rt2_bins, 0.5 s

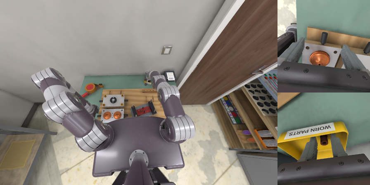R 651 -179 30, 32 -11 -94, 33 94 0, 36. L 273 352 93, 0 0 -100, 100 -5 0, 94. Base. Camera 10 -4 914, 49 -4 -87, -8 -100 0

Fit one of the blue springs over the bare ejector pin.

0 118 122 178 124 132 160 158 128 128 128 128 128 128 0 128 128 128
